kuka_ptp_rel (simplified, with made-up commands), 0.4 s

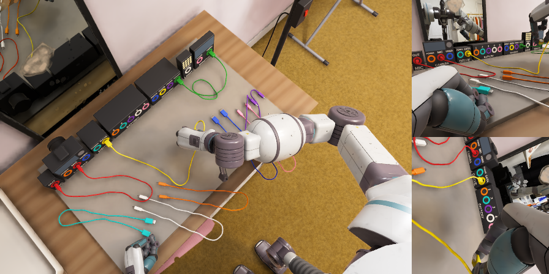R joints 56 39 -49 128 12 -86 11, 644 -124 107, 35 -40 -84, 79 61 4, 3, tips 18 41 155, 24 72 157, 9 56 78. L joints 2 14 18 126 64 -64 -14, 484 238 -6, 14 -55 -82, -94 18 -29, 0, tips 46 -80 126, 29 -56 78, 8 -50 80. Torso joints 482. Base. Camera 374 84 1095, 22 -22 -95, -70 -71 0

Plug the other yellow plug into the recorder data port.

R: PTP_REL {A1 2.98, A2 -10.20, A3 -1.10, A4 -8.79, A5 -10.84, A6 -17.13, A7 12.98}
R: GRIP(0.0)
R: SET_thumb({thumb_x 0.8, thumb_y 2.7, thumb_z -1.2})
R: SET_index({index_x 0.8, index_y -2.5, index_z -1.5})
L: PTP_REL {A1 -0.02, A2 -0.01, A3 -0.01, A4 -0.06, A5 0.00, A6 0.02, A7 -0.05}
L: SET_index({index_x 0.2, index_y 1.0, index_z 0.2})
